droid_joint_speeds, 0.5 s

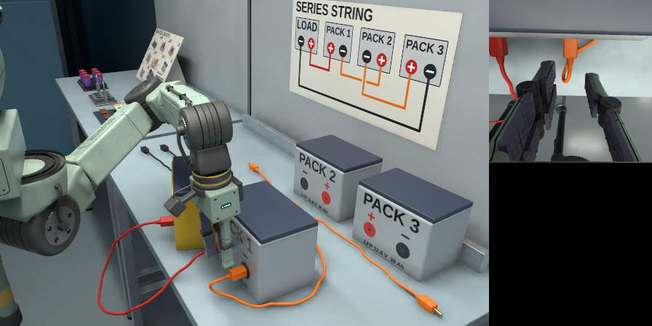R joints -46 107 64 132 -116 -97 -99, 523 -133 111, 8 1 -100, 13 -99 0, 30. Torso joints 617. Base. Camera 323 -730 577, 34 84 -42, 92 -38 0

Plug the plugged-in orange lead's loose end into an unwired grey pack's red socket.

[-0.24, 0.15, -0.18, -0.43, -0.15, -0.26, -0.06, 0.75, 0.001, 0.000, 0.000, 0.000]
